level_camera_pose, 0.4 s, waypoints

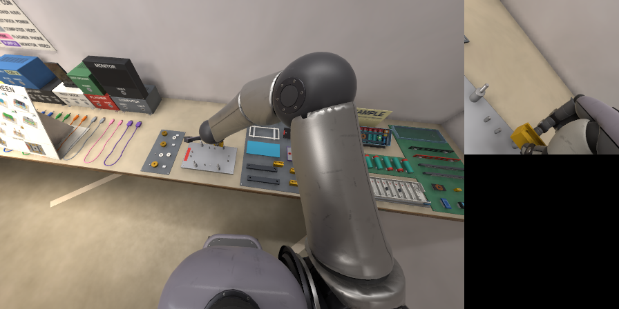R -57 516 387, 0 100 0, 15 0 99, 5, tips 14 27 104, 13 50 105, 5 38 52, -8 36 47. Base. Head 2 58. Camera 599, 0 85 53, 100 0 0
R486629347500600500515500599005t500500500i500500500m500500500r500500500 B500500500 E500500

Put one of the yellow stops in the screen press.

R476637351500600500515500599000t501513496i503486495m500499501
